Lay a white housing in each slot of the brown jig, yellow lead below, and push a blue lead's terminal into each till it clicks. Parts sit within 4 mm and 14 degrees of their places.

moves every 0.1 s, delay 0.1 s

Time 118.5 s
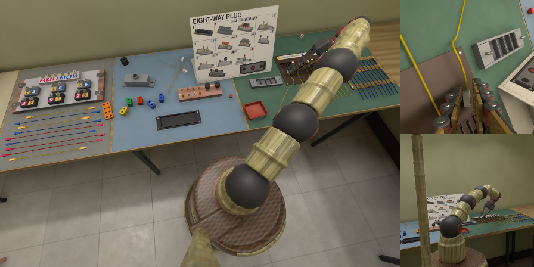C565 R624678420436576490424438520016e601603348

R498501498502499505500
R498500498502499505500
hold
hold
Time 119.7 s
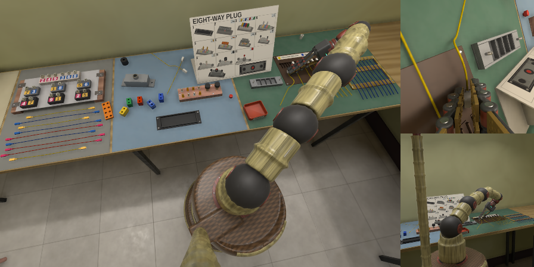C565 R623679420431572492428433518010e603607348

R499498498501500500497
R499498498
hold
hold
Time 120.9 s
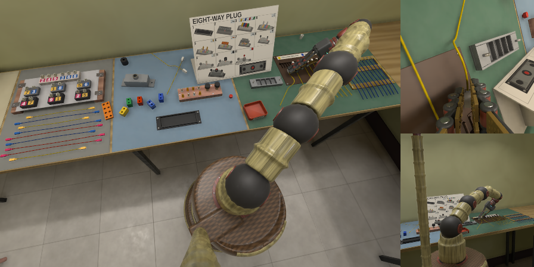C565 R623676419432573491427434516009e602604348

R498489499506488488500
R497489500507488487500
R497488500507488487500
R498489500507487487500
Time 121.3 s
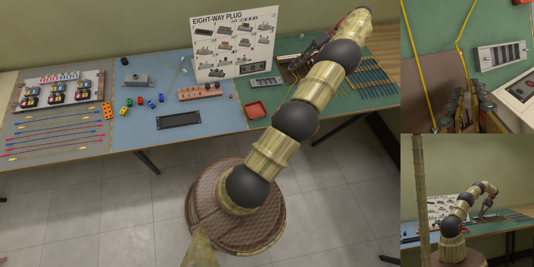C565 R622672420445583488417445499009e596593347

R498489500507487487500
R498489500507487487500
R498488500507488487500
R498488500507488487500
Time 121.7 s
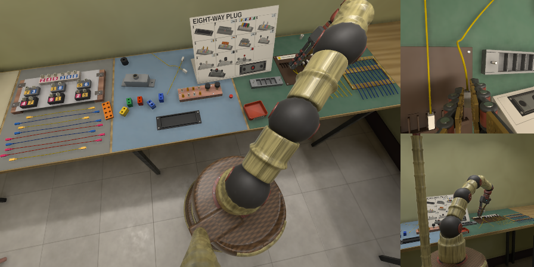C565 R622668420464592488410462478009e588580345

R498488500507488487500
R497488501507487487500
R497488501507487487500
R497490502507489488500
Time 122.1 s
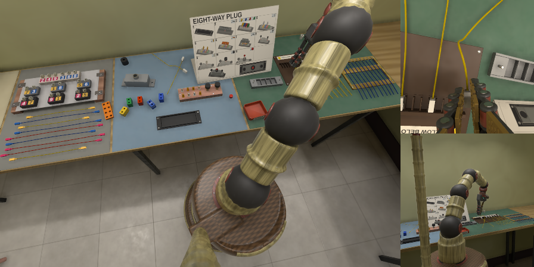C565 R621664421483598493410482459009e579569340

R495501508505497490500
R493513516504506492500
R492520518502513495500
R494517514501517498500
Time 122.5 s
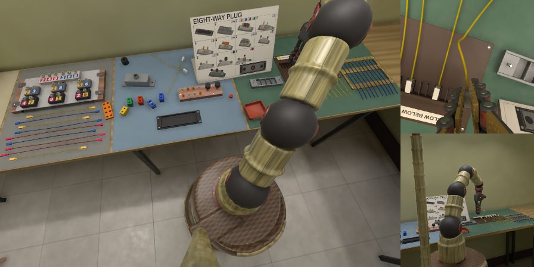C565 R620665425498600499411498454009e572564339

R495512509500517500500
R497508505500516500500
R497505503500512500500
R498503501501508500500
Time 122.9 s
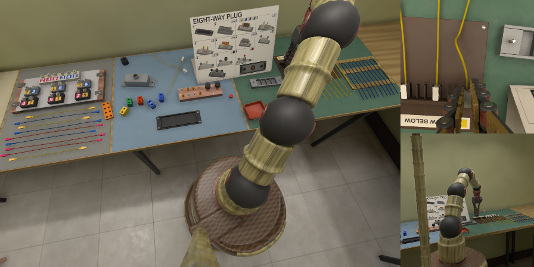C565 R618672430500600499403500476009e572568342

R499500500501504500500
R499498499
hold
hold
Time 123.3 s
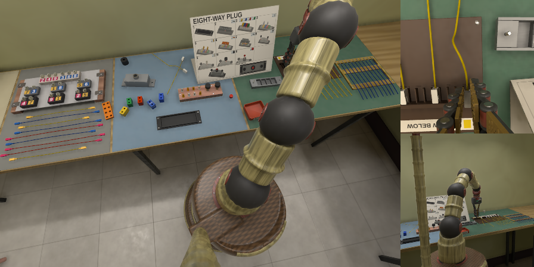C565 R617673431500600500401500483009e572569342

R500503499500499500500
R500508500500498500500
R500510500
R499507500
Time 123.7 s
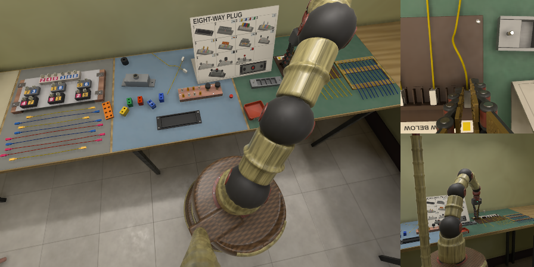C565 R617676431500600500402500482009e572570343

R499506499
R499505499
R499504499
hold
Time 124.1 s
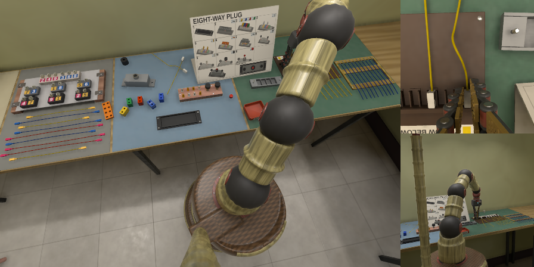C565 R617679431500600500402500481009e572571344

hold
R499499499500500500507
hold
hold
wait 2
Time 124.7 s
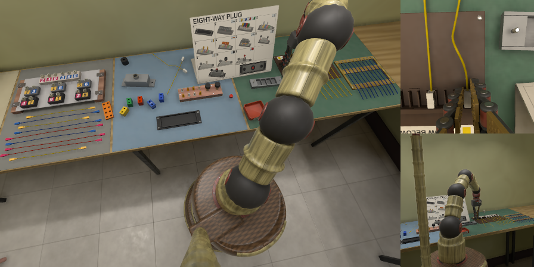C565 R617679432500600500402500482012e572571344

hold
hold
hold
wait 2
R500497498
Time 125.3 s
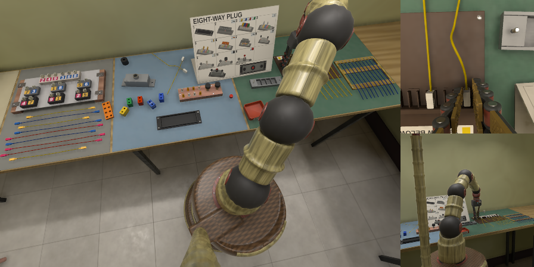C565 R617679432500600500402500481016e572571344

R500490498
R500483499
R500479499
R499482499
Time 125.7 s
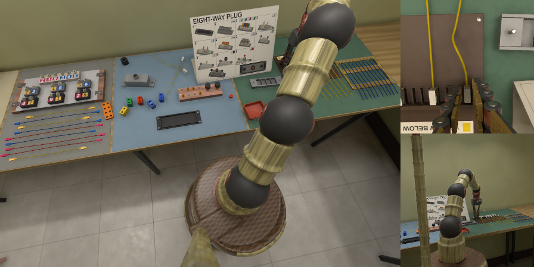C565 R617675431500600500402500481016e572570343

R499488499
hold
R500497499
hold
hold
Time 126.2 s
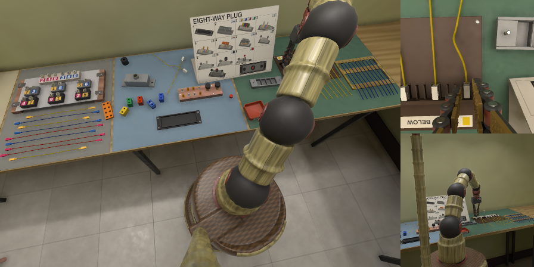C565 R617672431500600500402500481016e572569343

hold
hold
R500498499
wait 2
R499488498501501500500
R498476497501503500512
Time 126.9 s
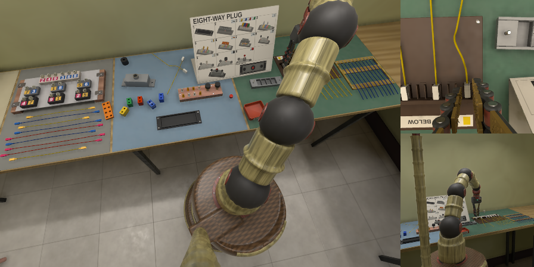C565 R617672431500600500402500482016e572569343

R494463492501508500500
R487461485500513501500
R476471479501517501500
R468486474501519500500
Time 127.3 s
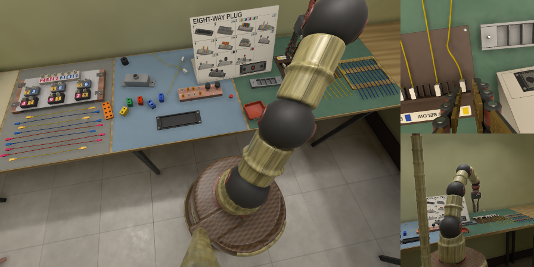C565 R614658428500600502400500495018e569562337

R461496476501520500500
R458497481501520500500
R455499486501520500500
R454499489501520499500
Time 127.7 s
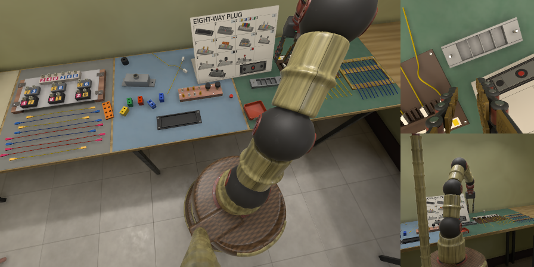C565 R598656420501600504403500524028e560551328

R453498490501520499500
R452498490501520499500
R452498490501520500500
R452498490501520500500
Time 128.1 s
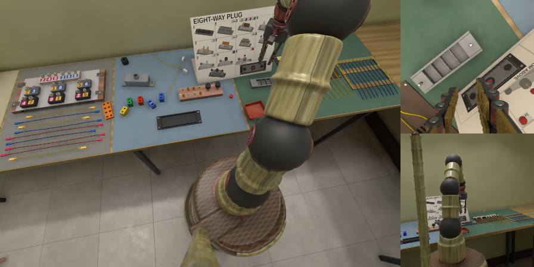C565 R578656416505600505414502550028e550546321

R453498490502520499500
R453498490502520499500
R453498490501520500500
R453498490501520500500
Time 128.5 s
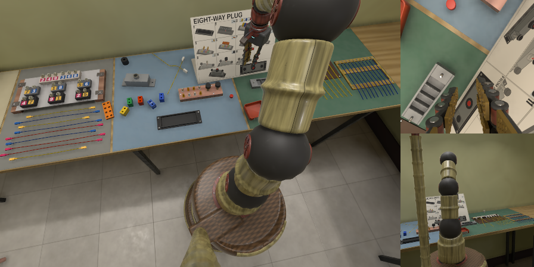C565 R559656413508600505432502573028e541542316

R453498490501520500500
R453498490501521499500
R453498490501521499500
R452498490502520500500
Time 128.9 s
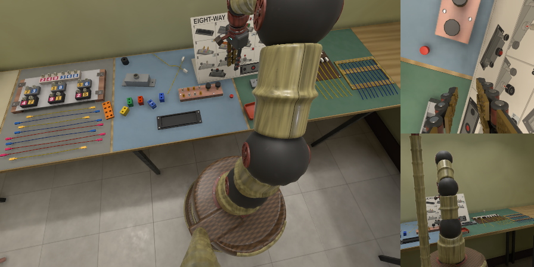C565 R539656410512599504456502590028e534541313

R453498490502520500500
R453498490501520500500
R453499490501520499500
R453499490501520499500
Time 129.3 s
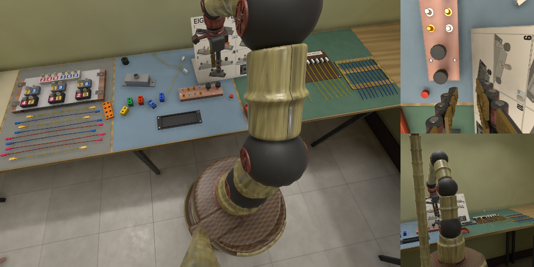C565 R520656406514599503483500599028e527541312

R453499490502520499500
R453498490502520500500
R454499490501520500500
R455499493501521500500
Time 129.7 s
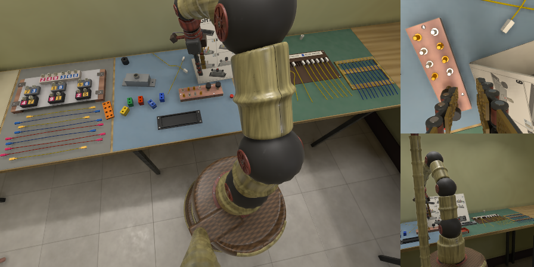C565 R500656403517599501512497599028e520542313

R459499501501521500500
R464499510501520499500
R471499524500520499500
R477499536500520500500
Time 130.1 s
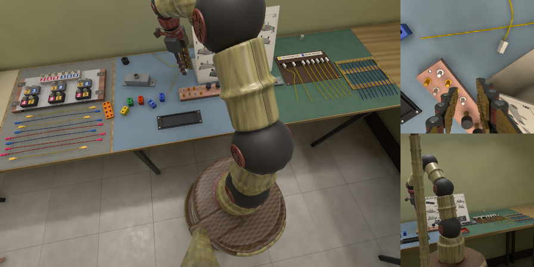C565 R483656405519598497540495591028e512546318

R485501547500520500500
R491506550500519499500
R497518543500515499500
R500529531500511500500
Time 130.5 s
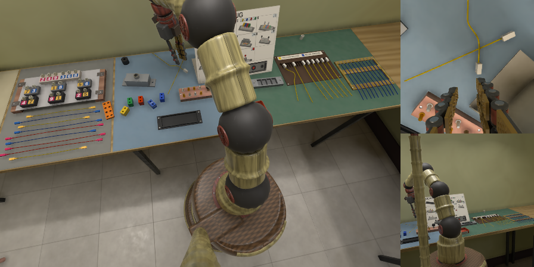C565 R477658424519598491564495577028e505558335

R503529516501506500500
R505521505501503500500
R504509499
hold
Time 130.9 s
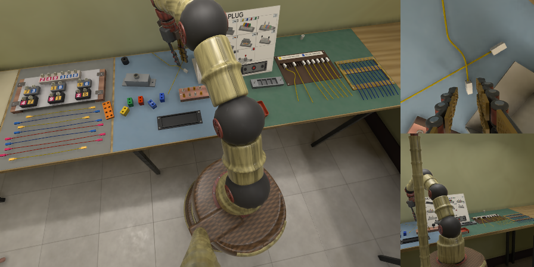C565 R478669429518598489571495571028e503568344

hold
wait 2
R501499499
R502499499
hold
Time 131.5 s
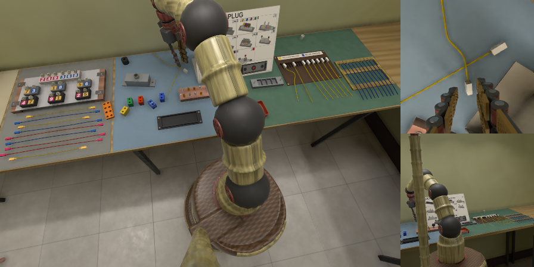C565 R478670430518598489570495571028e503568344

hold
hold
R502502500499499502490
R503506501496497504500
R505510502494497506500
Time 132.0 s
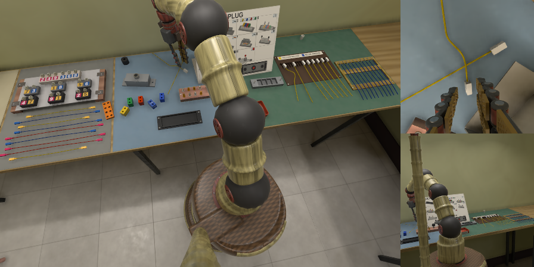C565 R479670430517598489570496571028e504568345

R505512502493497507500
R505512500495497506500
R503511498
R502510497499499501500
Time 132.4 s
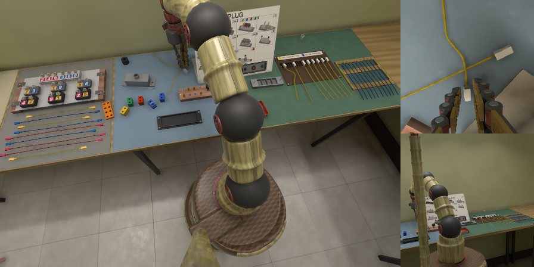C565 R480675430510598481566508574018e506572349

R501509497
R501506498
hold
hold
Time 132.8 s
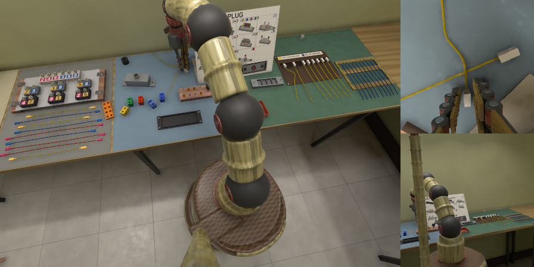C565 R481680430509598480566509575018e506574350

R501497499501500500490
hold
hold
hold
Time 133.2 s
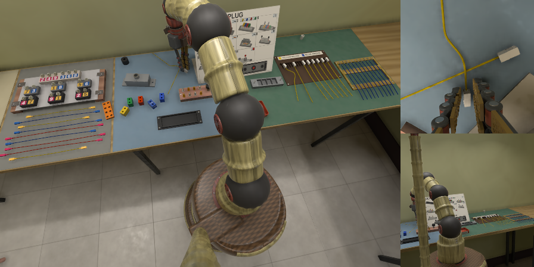C565 R481680430509598481566509575018e506573350

hold
hold
hold
hold
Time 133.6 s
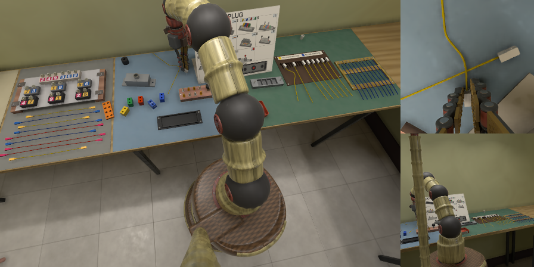C565 R481680430509598481566509575010e506573350

hold
R500499499500500500497
hold
hold
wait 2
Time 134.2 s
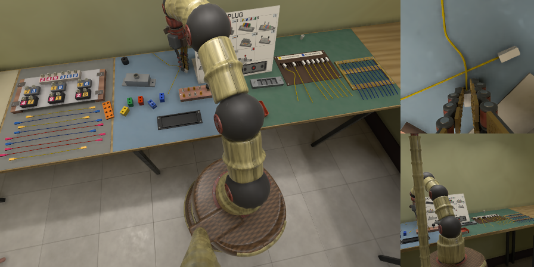C565 R481680430509598481566509575009e506574350

hold
R499489500
R497478501500499500500
R493463503500497500500
R491454503500497500500
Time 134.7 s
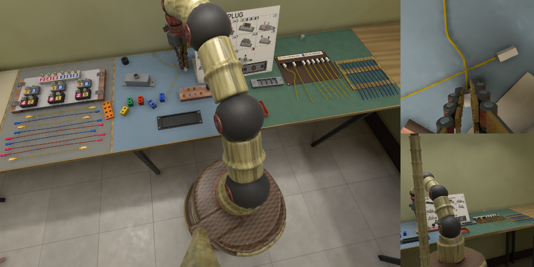C565 R480676430509598481565509575009e506572349

R490447504500496500500
R490445504500496500500
R489445504500496500500
R490446501500495500500
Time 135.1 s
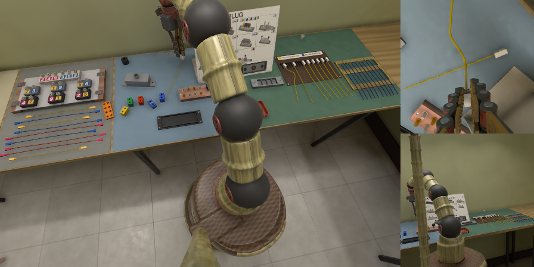C565 R476656432510598482561508579009e505569348

R494449491500492499500
R498454479501488499500
R504468465501484499500
R510483454501481499500
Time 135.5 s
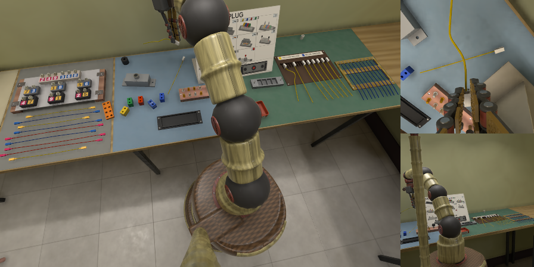C565 R473635429513598484552507585009e504563342

R514495450501481499500
R515498452501481500500
R520499459501481500500
R526499468501480500500
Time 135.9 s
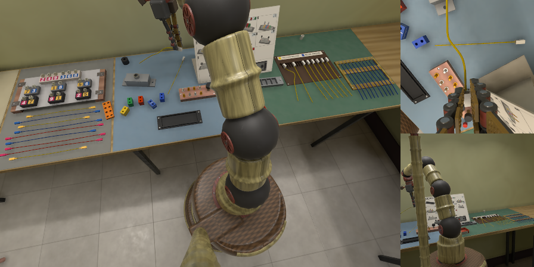C565 R477631410518598490527505596009e509546323

R534499481501480500500
R542500492501481500500
R549501502501481500500
R553500508501481501500
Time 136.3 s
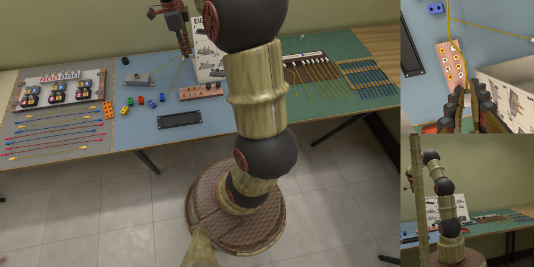C565 R490632402519598498499502600009e517539310

R554500510501481501500
R554500510502481501500
R554500509502480501500
R554500509502480501500
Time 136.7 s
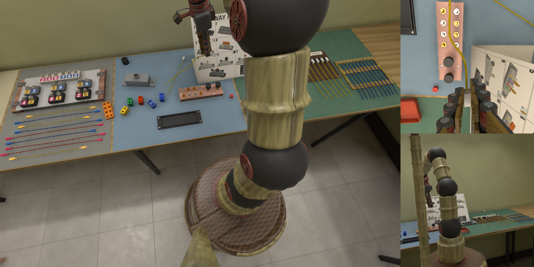C565 R512633405517598504471501596009e525536304

R554501509502481500500
R554500510502481500500
R553500510502480500500
R553500510502480501500
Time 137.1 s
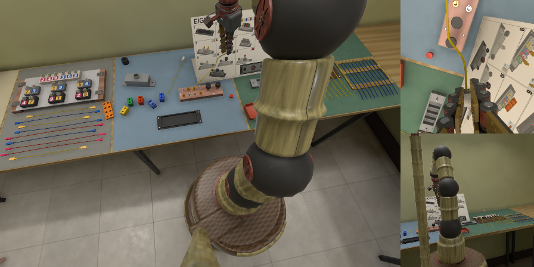C565 R534634409513599511446498584009e532535301

R553501509502481500500
R553500509502481500500
R552500509502480500500
R553500509502480500500
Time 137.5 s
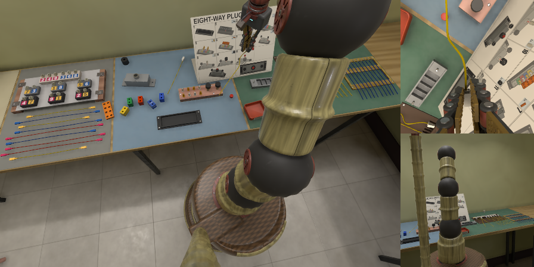C565 R556635413507598516425495566009e539535302

R553501508502481500500
R552501508502481501500
R552500508502480501500
R552500509502480500500
